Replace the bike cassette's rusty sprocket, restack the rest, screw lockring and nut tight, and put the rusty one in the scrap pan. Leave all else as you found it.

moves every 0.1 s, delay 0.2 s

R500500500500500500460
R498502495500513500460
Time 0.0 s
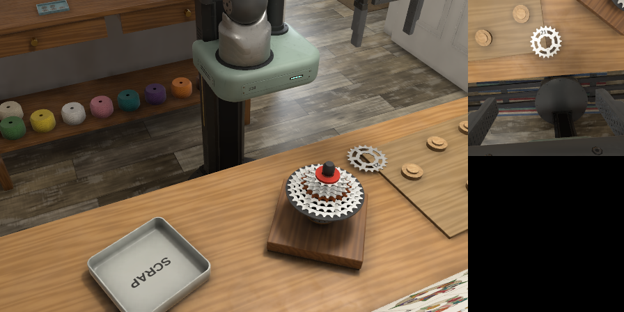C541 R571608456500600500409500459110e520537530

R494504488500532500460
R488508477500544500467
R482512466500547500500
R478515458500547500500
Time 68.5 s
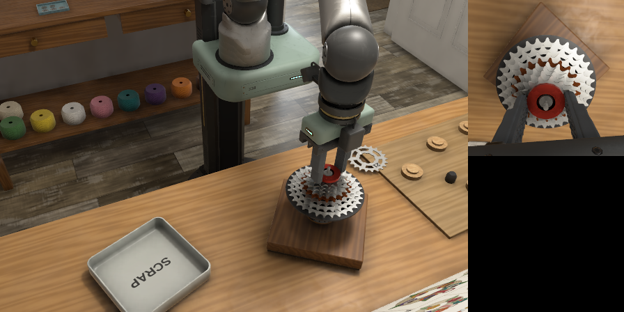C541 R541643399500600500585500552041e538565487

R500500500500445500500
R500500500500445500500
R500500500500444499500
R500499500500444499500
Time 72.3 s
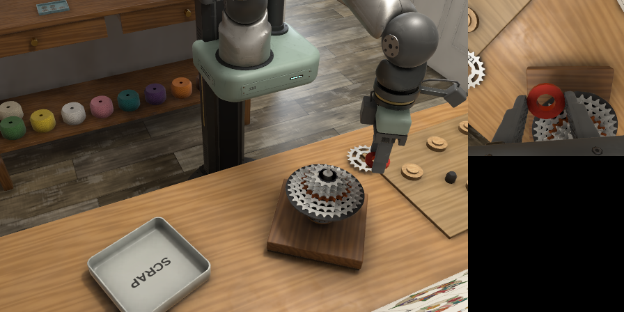C541 R566642406500600500481500402041e524563483

R544524512500510500500
R544526512500510499500
R542528512500510499500
R537531510500510500500
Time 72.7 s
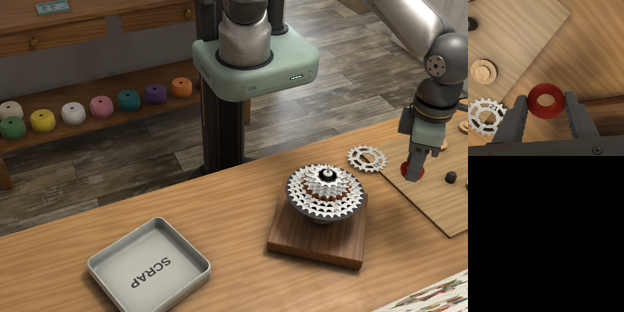C541 R586653411499600500466500406041e535569482

R531533508500510500500
R520530506499510500500
R509524503499509500500
R503516501500506499500
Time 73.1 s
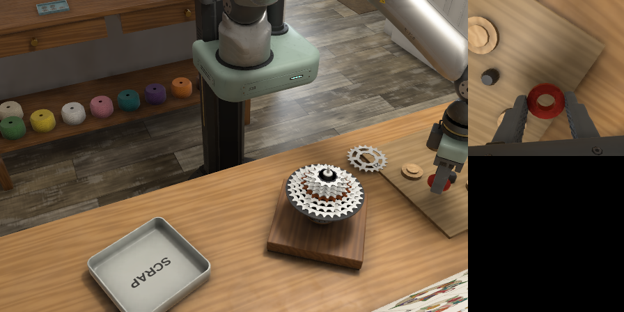C541 R602667416500600501451501413041e547577480

R500510500
R499505500
R500502500500500501510
R500501500500500501509
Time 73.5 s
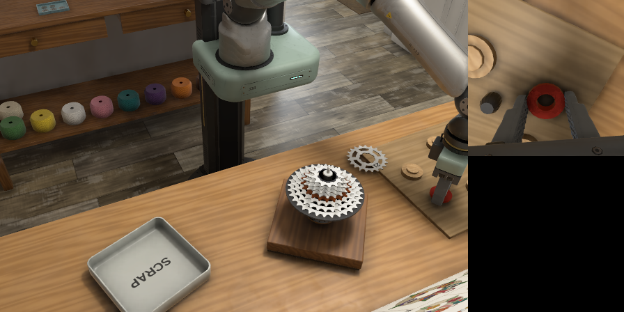C541 R605675417500600500443500418041e549581479

hold
hold
hold
hold
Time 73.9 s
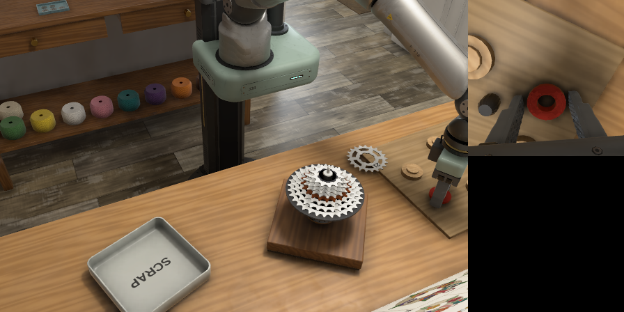C541 R605675417500600500443500418050e550581479

R500492500
R500482500500501500500
R500469500500503500500
R500459500500505500500
R499452499500506500500
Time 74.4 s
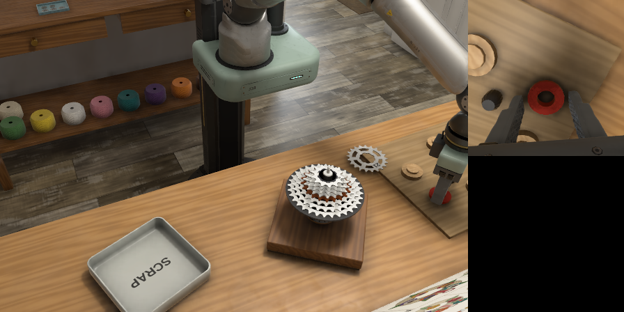C541 R605671417500600500443500418050e549579480

R495450498500507500500
R485454496500506500500
R474459493500506500500
R463472490500506500500
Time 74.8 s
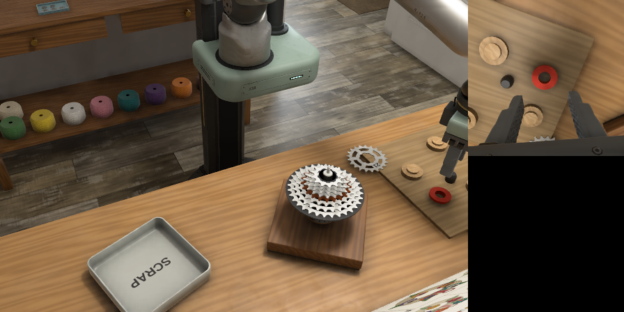C541 R604651416500600500436500423050e547573484

R455483487500506500540
R451490486501506500540
R451495486501507500528
R450496486500507500500
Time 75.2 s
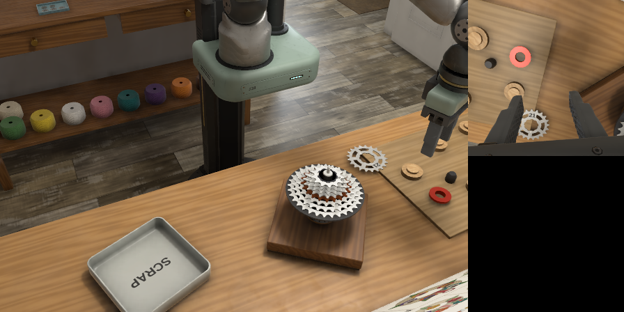C541 R588638412500600499429500430065e538565486

R450496486500506500500
R450496486500506500500
R451497486500506500500
R453498487500506500500e478498496
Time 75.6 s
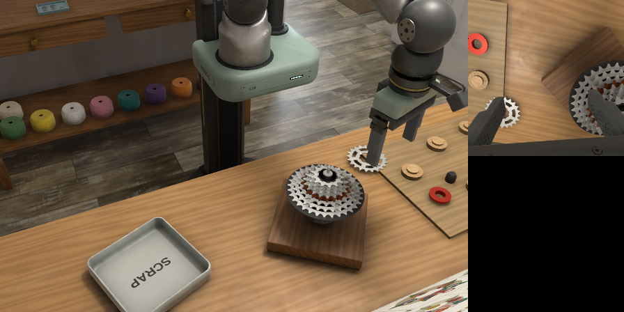C541 R566636406500600500422500437093e528561486

R458501488500506501500
R471507492500506501500
R485511496500506500500
R494508498500504500500
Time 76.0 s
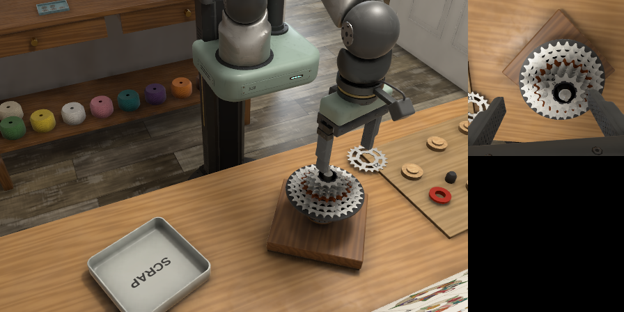C541 R546635400500600500417500445093e519560485

R498502499
hold
hold
hold
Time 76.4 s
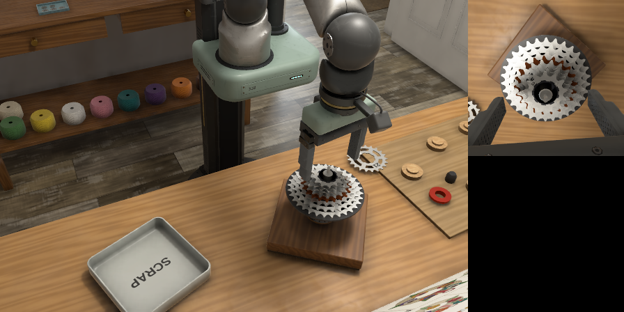C541 R541638399500600500414500450093e518561484

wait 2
R500507500
R500515500
R500519501
R500519501
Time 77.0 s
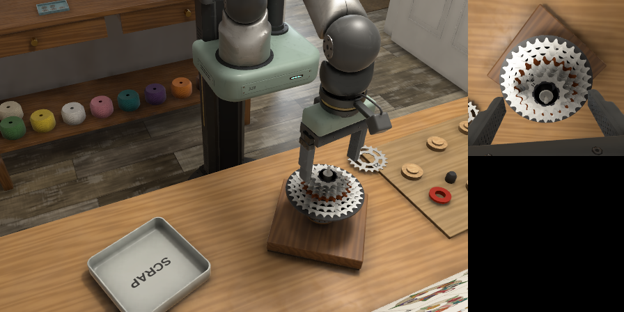C541 R541639399500600500414500450093e518561484

R500515500
R500510499
R500504500
hold
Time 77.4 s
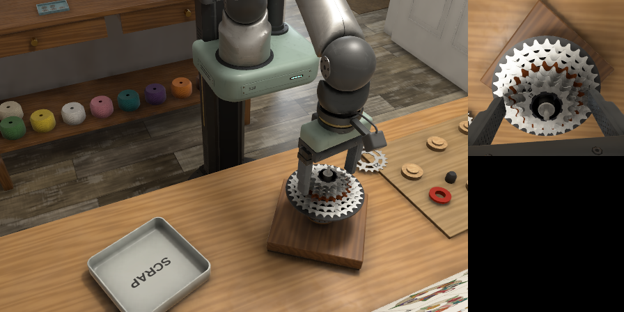C541 R541648399500600500414500450093e518563482

hold
R500500500500500500460
R500500500500500500460
R500500500500500500460
R500500500500500500490
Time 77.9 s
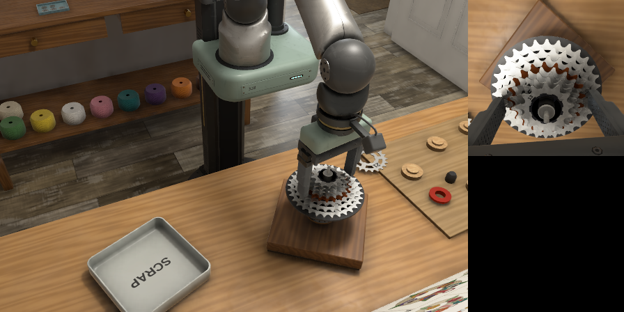C541 R541648399500600500414500450093e518563482

R500500500500500500490
R500500500500500500490
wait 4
R500494500
R500488500
R500484500
R500481500
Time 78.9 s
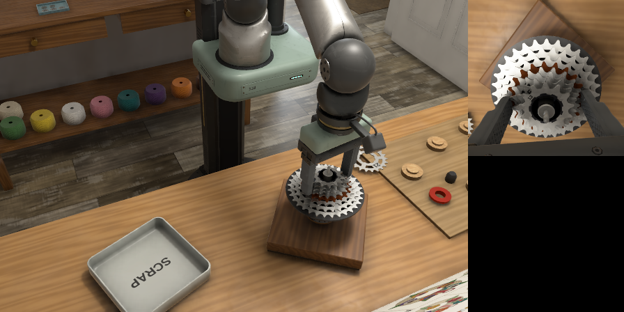C541 R541647399500600500414500450077e518563482

R501473501500499500500
R503468503500498500500
R512476509500498500500
R521489516
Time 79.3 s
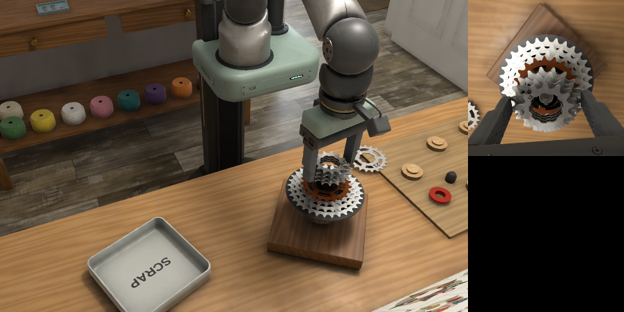C541 R542638399500600500414500449077e518561484

R530503524500499500500
R537511529500498500500
R540516531500498500500
R539517531500498500500
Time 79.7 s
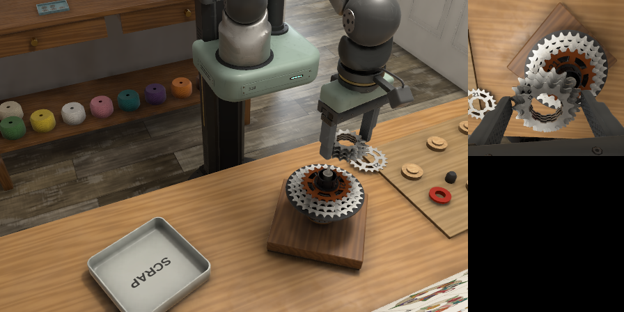C541 R550633406500600500415500447077e521557490

R539516531
R540516531501499500500
R540516531501498500500
R540516531500498500500
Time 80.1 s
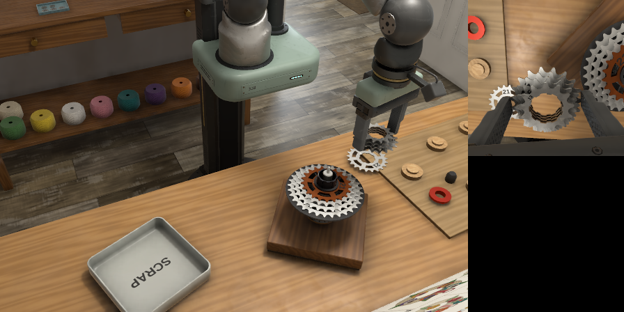C541 R568640419500600500417500445077e527553496

R540516531
R539516531500498500500
R539516531
R540516531500498499500
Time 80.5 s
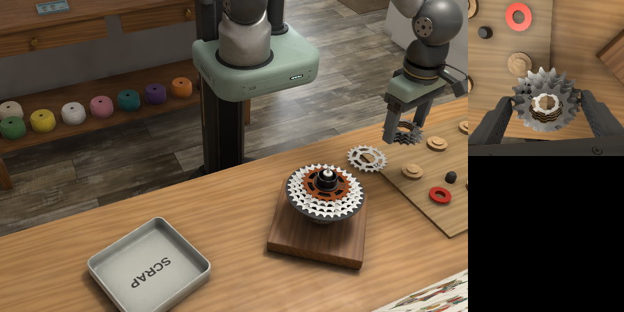C541 R585647433500600500418500443077e535553499

R540517531
R538518530500499500500
R534522528500498500500
R529525523
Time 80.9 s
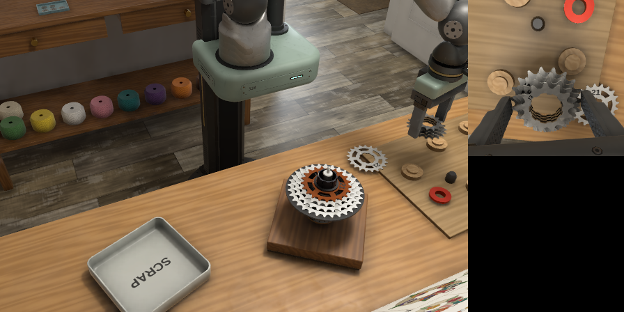C541 R603655447500600500419500441077e543555501

R518523514500499500500
R509518506500498500500
R503509502
R501502501
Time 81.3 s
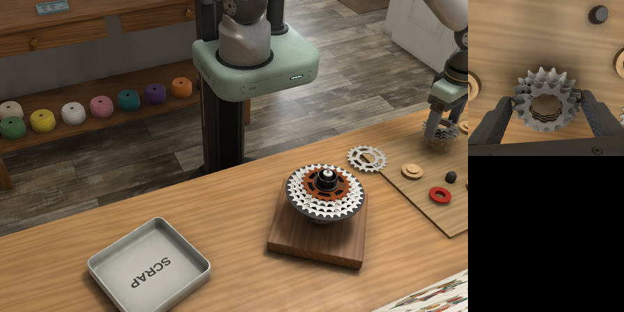C541 R615665457500600500421500439077e552560502

hold
hold
hold
hold
hold
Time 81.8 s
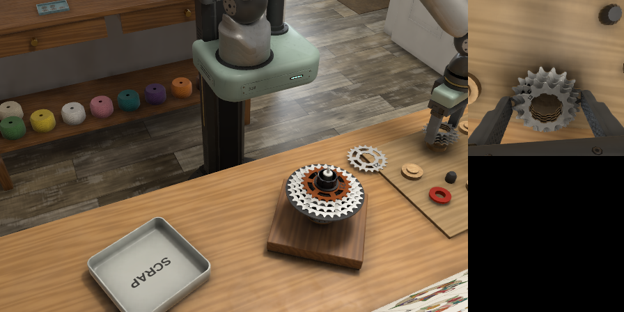C541 R616668458500600500422500438077e553561501

R500505499
R499510499
R499512500
R500510500
R501508500
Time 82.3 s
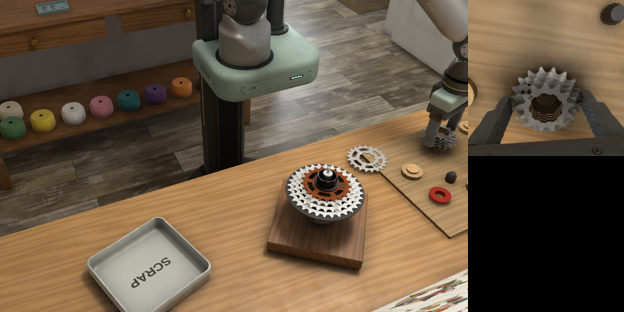C541 R616671457500600500422500438077e554562500

R500506500
hold
hold
R500501500500500500510
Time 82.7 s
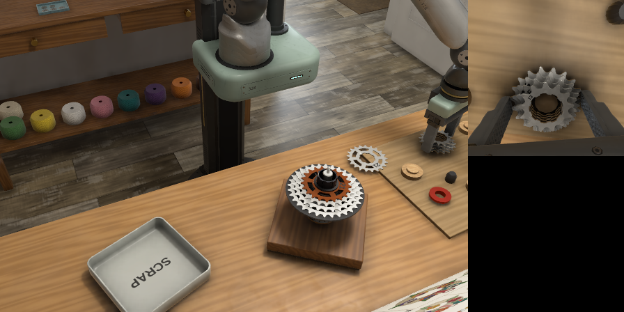C541 R616674458500600500422500438077e555564499

R500501500500500500506
hold
hold
hold
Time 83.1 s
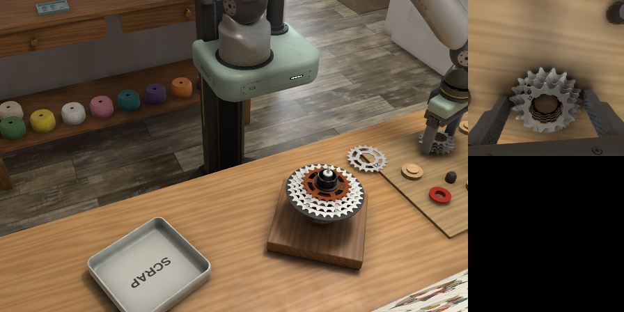C541 R616674457500600500422500438083e555564499

hold
R500491500
R500481500500501500500
R500470500500503500500
R500461499500504500500
R497453497500505500500
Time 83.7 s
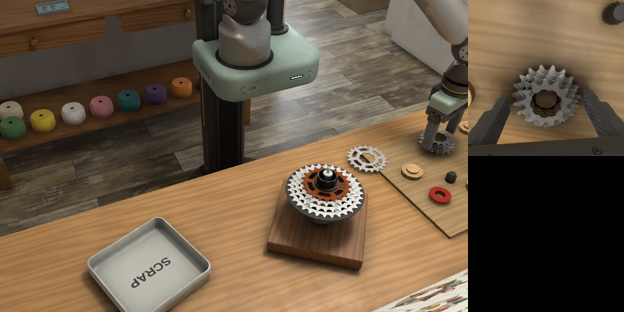C541 R616670458500600500421500438083e554562501

R492451494500506500500
R481457486500506500500
R471466478501505500518
R464478471501505500500
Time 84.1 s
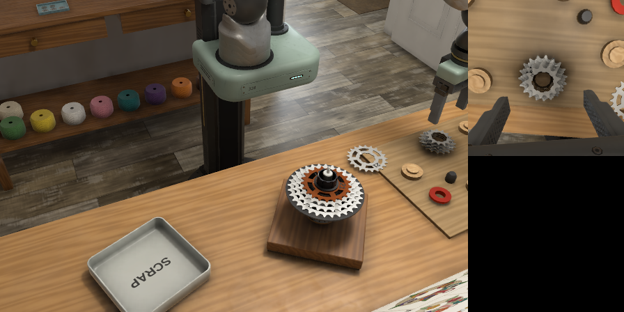C541 R614651456500600500417500445083e548555506

R460488468500506500500
R458494468500506500500
R458496468500505500500
R458496467500505501500
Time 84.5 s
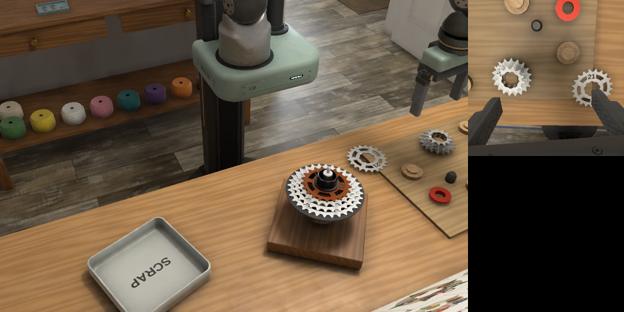C541 R599640444500600500412500452101e540551505

R458496467500506501500
R459496467500506500500e483503487
R459495467500506500500
R458496467500506500500
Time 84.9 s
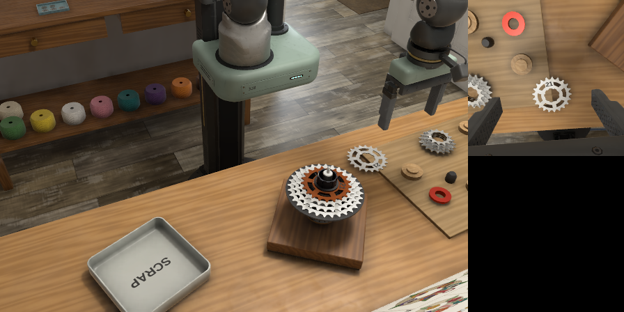C541 R581638430500600500409500459101e533551501

R459496468500505500500
R458495467499505500500
R459496467499506500500
R460499469500506500500
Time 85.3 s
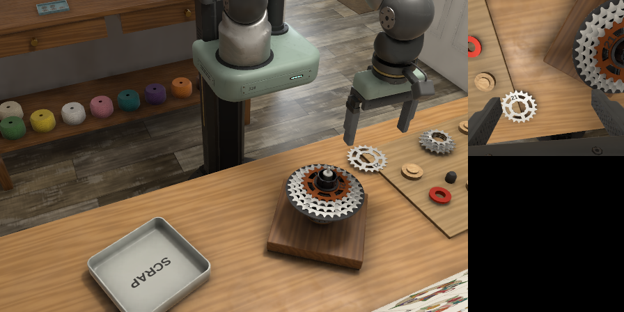C541 R562636415500600501405500468101e526554495

R464502472500506501500
R475507481500505501500
R487510490500505500500
R495508496
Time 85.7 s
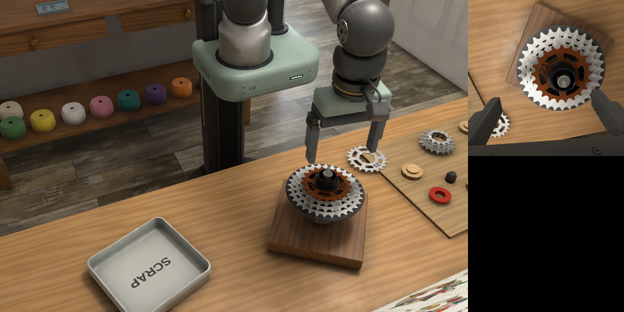C541 R545635401500600500403500476101e521559487

hold
hold
R500500500
hold
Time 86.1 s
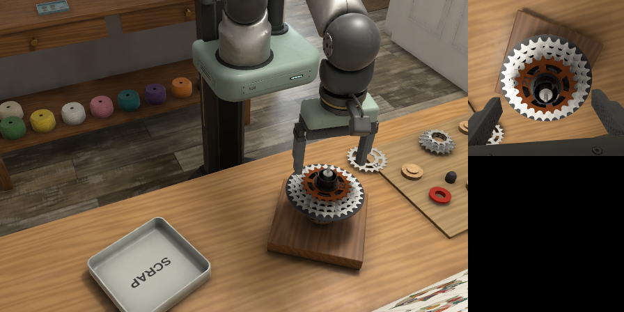C541 R541638399500600501402500481101e521561485

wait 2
R500507500
R500515500
R500521500
R500521500
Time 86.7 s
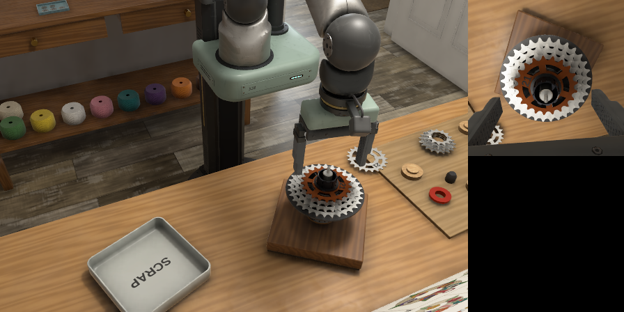C541 R541639399500600500402500481101e521561484

R500517500
R500511500
hold
R500501500
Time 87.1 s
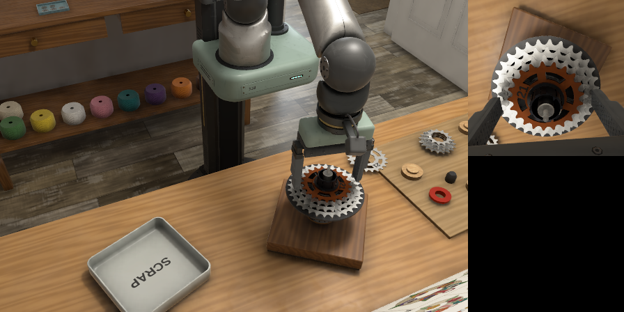C541 R541648399500600501402500481101e521563483

R500500500500500500460
R500500500500500500460
R500500500500500500460
R500500500500500500490
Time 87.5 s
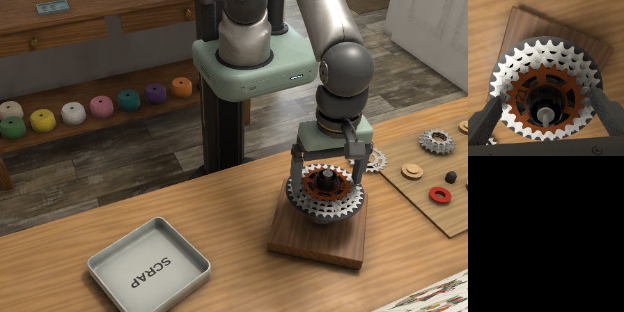C541 R541649399500600500402500481096e521563482

R500500500500500500490
R500500500500500500490
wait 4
R500494500
R500488500
R500485500
R500483500
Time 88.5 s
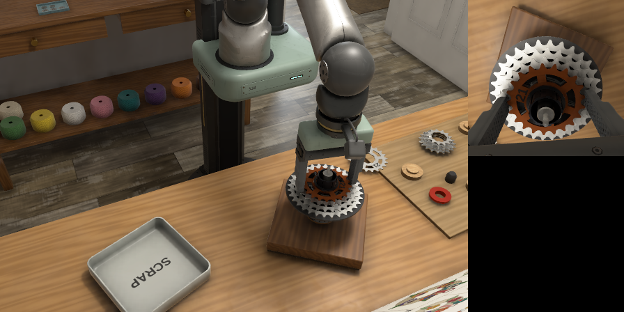C541 R541648399500600500402500481086e521563483

R501476500500499500500
R502470501500498500500
R508473505500497500500
R516481510500497500500
